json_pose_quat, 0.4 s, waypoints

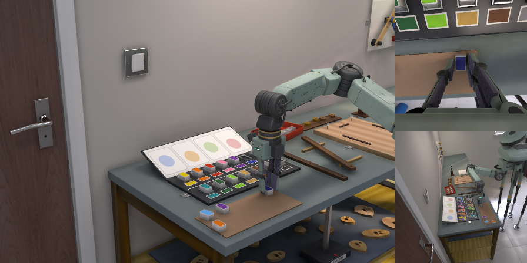R 518 328 25, 0 0 -100, 1 -100 0, 27. Base. Camera -502 1251 685, 78 -52 -34, -56 -83 -1
{"arm": {"position": [0.518, 0.328, 0.025], "rotation": [0.001, 1.000, 0.005, 0.001], "gripper": 0.027}, "base": [0.000, 0.000, 0.000]}

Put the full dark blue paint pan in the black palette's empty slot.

{"arm": {"position": [0.518, 0.328, 0.021], "gripper": 0.011}}
